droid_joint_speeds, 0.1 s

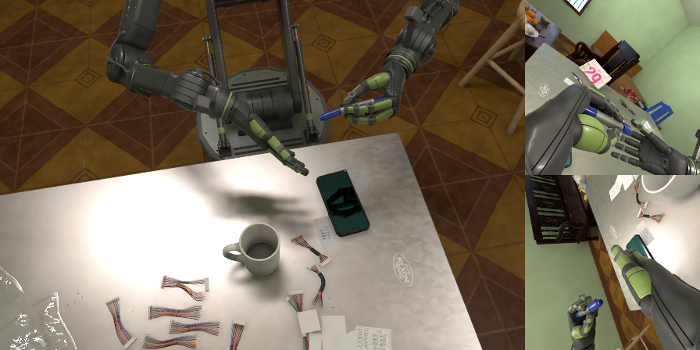R joints 50 25 -36 91 -98 54 -77, 575 11 959, -2 99 13, 69 11 -71, 29, tips 56 104 74, 26 143 97, 4 153 102, -18 144 98, -40 122 85. L joints 44 48 -40 105 72 -23 77, 569 103 970, 16 -98 -12, -99 -16 -1, 3, tips 16 -39 123, 25 -57 126, 6 -58 125, -10 -43 56, -22 -42 51. Torso joints 290. Camera 1113 -129 1689, -51 5 -86, 16 99 -4

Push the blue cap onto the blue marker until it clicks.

[0.36, -0.14, -0.37, 0.04, -0.86, 0.14, 0.80, 0.69, 0.000, -0.011, 0.005, 0.000, 0.000, 0.000, 0.000, 0.000, 0.000, 0.000, 0.000, 0.000, 0.000, 0.000, 0.000, 0.00, 0.00, 0.00, 0.00, 0.00, 0.00, 0.00, 1.00, 0.000, 0.000, 0.000, 0.000, 0.000, 0.000, -0.008, 0.010, 0.000, 0.000, 0.000, 0.000, 0.000, 0.000, 0.000, 0.000]
